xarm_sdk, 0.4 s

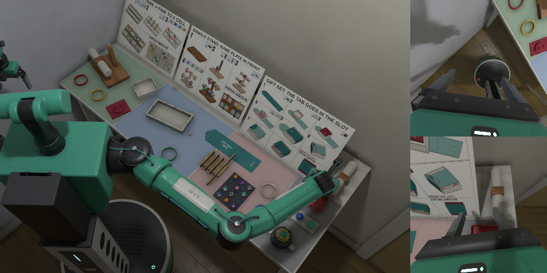R 131 -948 105, 52 -31 -80, -51 -86 1, 66. L 418 298 296, 0 0 -100, 0 -100 0, 110. Base. Camera -542 -501 1456, 53 2 -85, 2 -100 -1
right.set_servo_cartesian([131.5, -947.7, 105.4, 179.2, -37.2, -30.0])
right.set_gripper_position(510)
left.set_servo_cartesian([418.4, 298.1, 296.3, 180.0, 0.1, 0.1])
left.set_gripper_position(850)
base.move(0.0, 0.0, 0.0)

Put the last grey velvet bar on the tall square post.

right.set_servo_cartesian([136.4, -1026.9, 91.9, 180.0, -39.2, -36.7])
left.set_servo_cartesian([418.8, 297.9, 297.3, 180.0, 0.0, 0.0])
